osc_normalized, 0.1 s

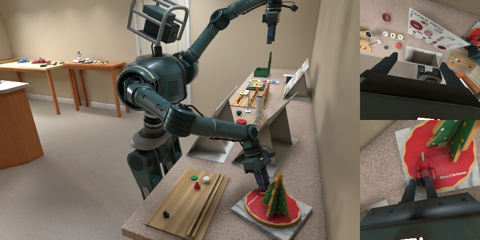R 566 -200 929, 40 -17 -90, -38 -93 1, 25. L 490 260 1408, 0 0 -100, 0 -100 0, 110. Base. Camera 617 -1005 1522, -40 83 -39, 90 42 -4

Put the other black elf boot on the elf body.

[-0.006, 0.001, 0.025, 0.000, 0.000, 0.000, 0.54, 0.000, 0.000, 0.000, 0.000, 0.000, 0.000, -1.00, 0.000, 0.000, 0.000]
